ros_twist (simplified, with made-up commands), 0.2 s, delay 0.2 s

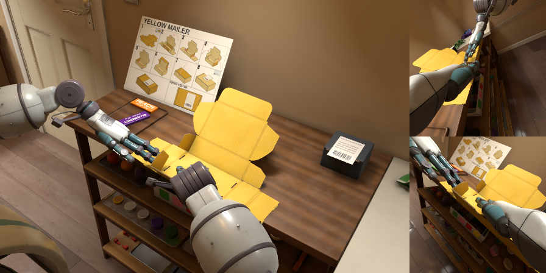R 646 -27 827, -1 18 -98, 93 35 5, 35, tips 73 128 91, 37 177 119, 6 189 127. L 650 241 851, 4 -9 -100, -37 92 -9, 35, tips 73 -128 92, 37 -177 120, 5 -190 126. Base. Camera 56 -507 1624, 66 47 -59, 59 -81 1

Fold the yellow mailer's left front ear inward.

right_twist: {linear: {x: 0.000, y: 0.000, z: 0.000}, angular: {x: 0.00, y: 0.00, z: 0.00}}
right_gripper: {position: 0.019}
right_thumb: {thumb_x: 0.000, thumb_y: 0.000, thumb_z: 0.000}
right_index: {index_x: 0.000, index_y: 0.000, index_z: 0.000}
right_middle: {middle_x: 0.002, middle_y: 0.006, middle_z: -0.008}
left_twist: {linear: {x: 0.004, y: -0.002, z: -0.005}, angular: {x: 0.00, y: 0.00, z: 0.00}}
left_gripper: {position: 0.036}
left_thumb: {thumb_x: 0.000, thumb_y: 0.000, thumb_z: 0.000}
left_index: {index_x: 0.000, index_y: 0.000, index_z: 0.000}
left_middle: {middle_x: 0.002, middle_y: 0.005, middle_z: 0.003}
cmd_vel: {linear: {x: 0.000, y: 0.000}, angular: {z: 0.00}}
